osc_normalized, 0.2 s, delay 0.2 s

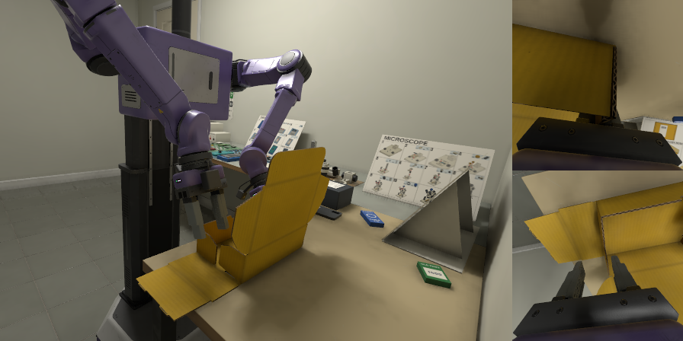R 470 -227 851, 39 0 -92, 7 100 3, 50. L 495 17 781, 61 -4 -79, 7 100 0, 13. Base. Camera 829 -576 1106, -58 78 -25, 78 61 9

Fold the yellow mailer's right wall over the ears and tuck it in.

[-0.007, -0.187, -0.011, 0.169, 0.148, 0.020, 1.00, 0.000, 0.000, 0.000, 0.000, 0.000, 0.000, 0.99, 0.000, 0.000, 0.000]
